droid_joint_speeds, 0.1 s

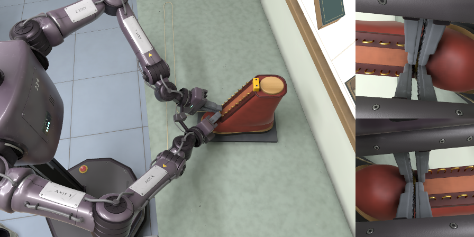R joints 80 21 -120 79 18 -11 23, 644 98 99, 61 73 -31, 49 -4 87, 2. L joints 89 40 -121 101 -6 -48 26, 649 127 100, 87 -9 -49, -49 4 -87, 7. Torso joints 713. Base. Camera 565 -500 1103, -5 51 -86, 100 -3 -8

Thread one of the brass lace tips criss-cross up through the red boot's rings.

[0.01, 0.09, 0.00, 0.09, 0.01, -0.04, -0.02, 1.00, 0.00, 0.00, 0.00, 0.00, 0.00, 0.00, 0.00, 0.92, 0.000, 0.000, 0.000, 0.00]
